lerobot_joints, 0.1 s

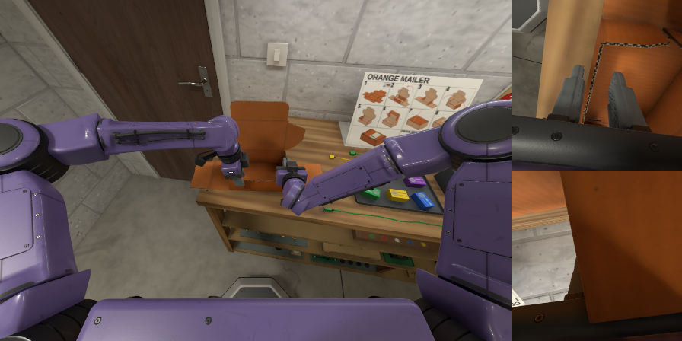R joints 121 23 37 127 -137 -88 161, 547 -116 68, 93 -1 -36, 1 100 0, 2. L joints 114 32 68 107 -50 -79 1, 465 54 78, 4 -14 -99, 100 -1 5, 30. Torso joints 709. Base. Head 0 52. Camera 125 0 558, 61 0 -79, 0 -100 0
{"right_j1.pos": 121.0, "right_j2.pos": 23.2, "right_j3.pos": 37.4, "right_j4.pos": 126.8, "right_j5.pos": -136.8, "right_j6.pos": -88.1, "right_j7.pos": 160.6, "right_grip.pos": 2, "left_j1.pos": 113.6, "left_j2.pos": 32.4, "left_j3.pos": 67.6, "left_j4.pos": 107.5, "left_j5.pos": -50.3, "left_j6.pos": -79.4, "left_j7.pos": 0.7, "left_grip.pos": 32, "t1.pos": 709.4, "forward.pos": 0.0, "left.pos": 0.0, "turn_left.pos": 0.0, "pan.pos": 0.0, "tilt.pos": 52.1}

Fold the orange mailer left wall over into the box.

{"right_j1.pos": 119.9, "right_j2.pos": 22.8, "right_j3.pos": 37.2, "right_j4.pos": 126.6, "right_j5.pos": -137.5, "right_j6.pos": -89.5, "right_j7.pos": 161.9, "right_grip.pos": 0, "left_j1.pos": 117.7, "left_j2.pos": 34.9, "left_j3.pos": 67.8, "left_j4.pos": 105.6, "left_j5.pos": -43.2, "left_j6.pos": -83.5, "left_j7.pos": 8.1, "left_grip.pos": 32, "t1.pos": 709.1, "forward.pos": 0.0, "left.pos": 0.0, "turn_left.pos": 0.0, "pan.pos": 0.1, "tilt.pos": 52.0}
